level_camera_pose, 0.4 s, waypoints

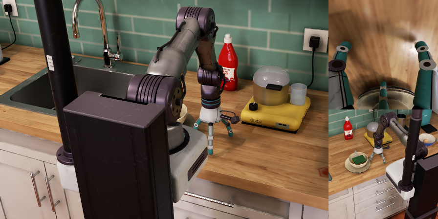R 95 854 1311, 0 100 -1, -92 0 -38, 119, tips 0 -69 123, 60 35 123, -61 35 123. Camera 874, -3 49 87, 100 7 0
R524713578500600499408500462119t500500500i500500500m500500500

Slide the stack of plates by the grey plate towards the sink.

R529706575500600500408500462119m498500499
